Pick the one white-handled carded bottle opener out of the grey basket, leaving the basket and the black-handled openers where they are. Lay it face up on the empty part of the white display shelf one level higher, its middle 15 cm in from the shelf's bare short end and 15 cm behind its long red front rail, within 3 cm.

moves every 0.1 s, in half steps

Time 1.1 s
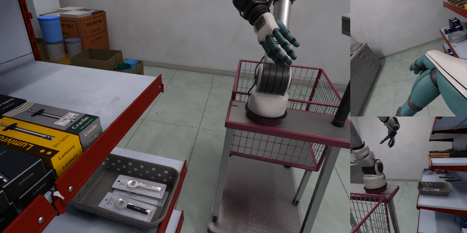C531 R585549422575557467454509412096t515488623i521606624m504606625r487607622e614506541

R503498502
Rm500498500
Ri498500500m500481499r500489501
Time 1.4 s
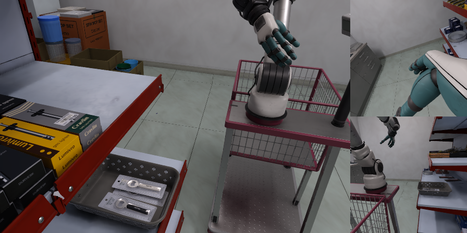C531 R585549422575557467454509412096t515488623i521606624m504606625r487607622e614506541

Ri496500500m500456485r500458494
Ri495500500m502445462r502437467
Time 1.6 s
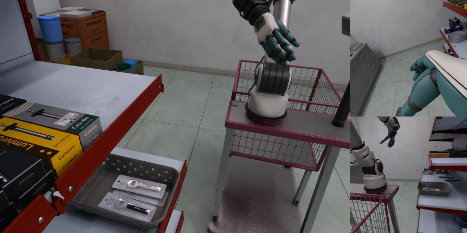C531 R585549422575557467454509412086t515488623i518605624m504573618r487577620e614506541

Rm502459456r503449447
Ri498500500m502482469r502477457
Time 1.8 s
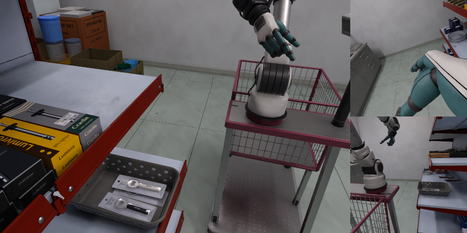C531 R585549422575557467454509412072t515488623i516604624m506546585r490540581e614506541

Rr501496479
Rm500499494r500499493
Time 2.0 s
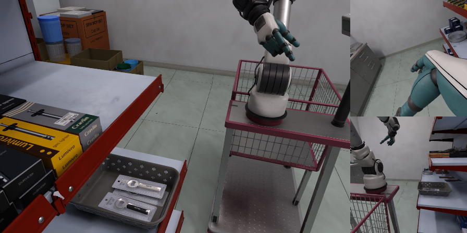C531 R585549422575557467454509412071t515488623i516605624m506544579r490540571e614506541

Rt500501500i500499500m500500495r500500495
R495492496503500502500t500512501i500489501
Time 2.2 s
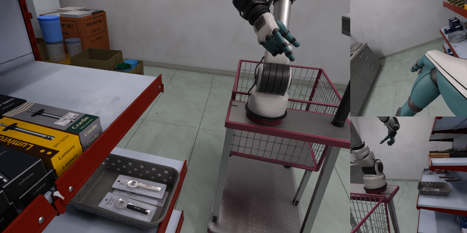C531 R585549422575558467454510412070t515489623i516604624m506544575r490539567e614506541

R481484488508502503500t500514501i500488501r500501498
R466476479513504505500t500513499i499485495
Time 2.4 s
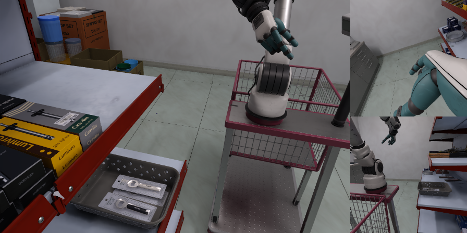C531 R582547420574560468453512413054t515500624i516594625m506544574r490540566e614504538

R452472470519506508500t500511493i500486488
R438478459524512508500t501513485i501487483
